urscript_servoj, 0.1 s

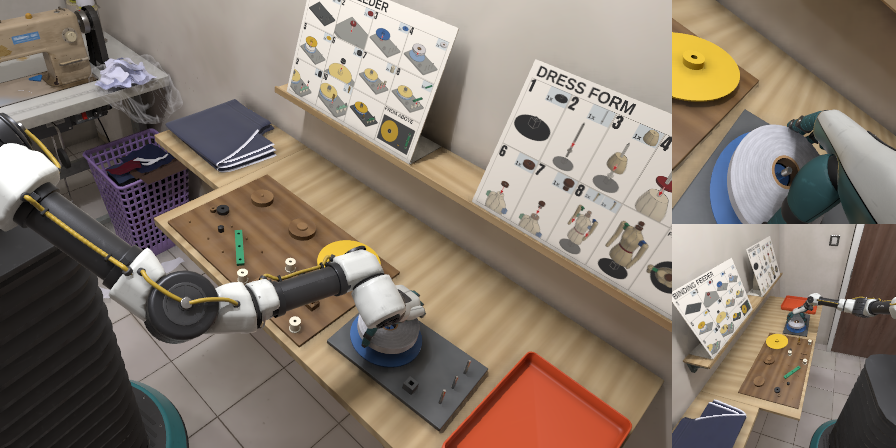R joints 13 56 61 75 -51 -24, 440 -629 61, 6 11 -99, 99 -10 5, 96, tips 15 -21 119, 21 113 121, 4 112 123, -12 108 122, -28 103 103. Torso joints 435. Base. Camera -214 -892 919, 64 40 -66, 58 -81 8
servoj([0.2297, 0.9724, 1.0632, 1.3131, -0.8870, -0.4275])
rq_move(0)
set_thumb([0.015, -0.021, 0.119])
set_index([0.021, 0.113, 0.121])
set_middle([0.004, 0.112, 0.123])
set_ring([-0.012, 0.108, 0.122])
set_little([-0.028, 0.103, 0.103])
set_torso([0.435])
set_base([0.000, 0.000, 0.0000])

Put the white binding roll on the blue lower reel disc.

servoj([0.2360, 0.9669, 1.0520, 1.3129, -0.8864, -0.4372])
set_thumb([0.010, -0.004, 0.123])
set_index([0.019, 0.096, 0.127])
set_middle([0.005, 0.101, 0.125])
set_ring([-0.011, 0.097, 0.124])
set_base([0.000, 0.000, 0.0001])
